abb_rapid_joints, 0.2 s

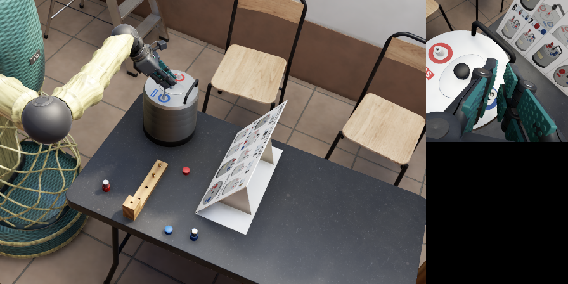R joints 108 27 77 126 62 69 84, 643 107 307, 56 25 -79, 41 -91 0, 12. Torso joints 640. Camera 1081 -1120 1535, -13 64 -76, 94 31 10
MoveAbsJ [108.0,26.6,77.3,126.0,61.6,69.0,84.3], vmax, fine, tool0;
g_MoveTo 11.9;
Set_torso [639.6];

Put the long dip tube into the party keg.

MoveAbsJ [106.2,26.2,75.6,126.3,58.2,68.4,85.9], vmax, fine, tool0;
g_MoveTo 0.0;
